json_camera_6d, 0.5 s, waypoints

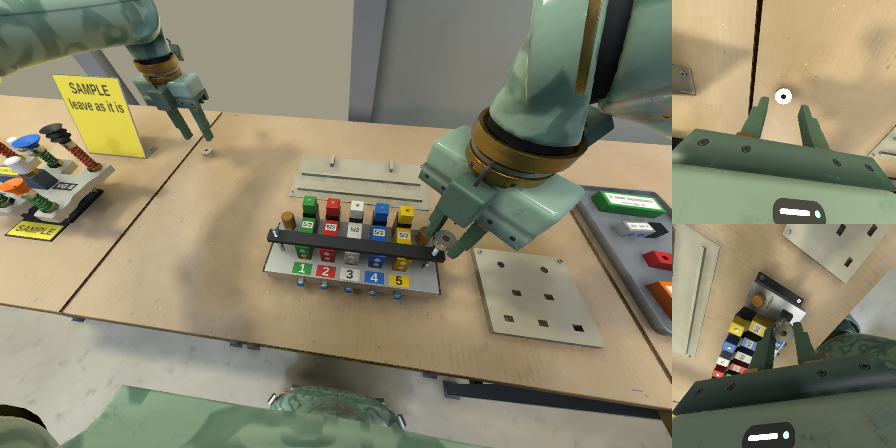R 139 18 283, 0 57 82, 59 66 -47, 26. L -324 -211 524, 1 58 82, 99 11 -8, 42. Base. Camera 366, 0 -58 -82
{"right": {"position": [0.139, 0.018, 0.283], "rotation": [0.810, -0.481, 0.336, 0.586, 0.663, -0.465], "gripper": 0.026}, "left": {"position": [-0.324, -0.211, 0.524], "rotation": [0.134, -0.811, 0.570, 0.991, 0.107, -0.081], "gripper": 0.042}, "base": [0.000, 0.000, 0.000]}

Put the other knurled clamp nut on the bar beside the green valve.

{"right": {"position": [0.140, 0.024, 0.292], "rotation": [0.810, -0.480, 0.336, 0.586, 0.663, -0.466], "gripper": 0.000}, "left": {"position": [-0.325, -0.191, 0.555], "rotation": [0.135, -0.810, 0.570, 0.991, 0.108, -0.081], "gripper": 0.042}, "base": [0.000, 0.000, 0.000]}
